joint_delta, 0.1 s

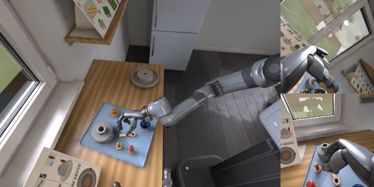R joints 9 30 -26 103 -1 -53 96, 641 -201 994, 44 49 -76, 76 -65 1, 27, tips 16 24 124, 25 69 124, 6 68 124, -13 40 67. L joints 17 38 -15 106 -90 23 -133, 584 47 1273, 14 -99 4, -99 -14 -1, 96, tips 17 13 122, 29 -106 124, 6 -107 125, -18 -107 121. Torso joints 786. Camera 598 85 1653, -7 -60 -79, -100 10 1

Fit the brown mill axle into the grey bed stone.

R514493485471501511504499t500500500i500500500m500500500r500500500 L500501500501500500500500
